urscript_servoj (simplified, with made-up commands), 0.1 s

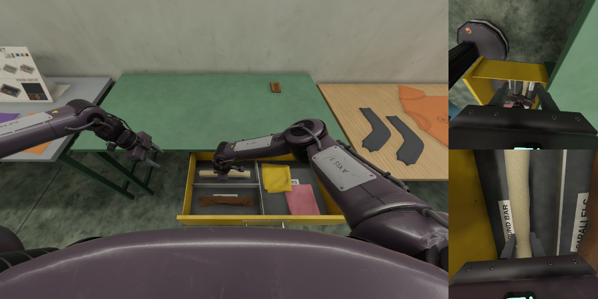R joints 72 1 -125 68 -47 -19 70, 477 7 734, 24 0 -97, -97 0 -24, 28. L joints 97 70 -116 101 -57 20 33, 451 283 941, 0 -42 -91, 100 0 0, 59. Torso joints 796. Base. Head 0 56. Camera 128 3 1495, 55 0 -83, 0 -100 0
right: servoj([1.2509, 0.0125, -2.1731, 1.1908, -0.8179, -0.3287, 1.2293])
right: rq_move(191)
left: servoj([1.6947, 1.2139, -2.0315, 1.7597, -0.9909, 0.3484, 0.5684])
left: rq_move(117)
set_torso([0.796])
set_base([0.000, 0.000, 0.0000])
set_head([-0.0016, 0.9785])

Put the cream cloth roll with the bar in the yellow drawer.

right: servoj([1.2450, -0.0025, -2.1975, 1.1700, -0.7982, -0.3170, 1.2341])
right: rq_move(213)
left: servoj([1.6935, 1.2141, -2.0319, 1.7598, -0.9894, 0.3478, 0.5680])
set_base([0.000, 0.000, 0.0001])
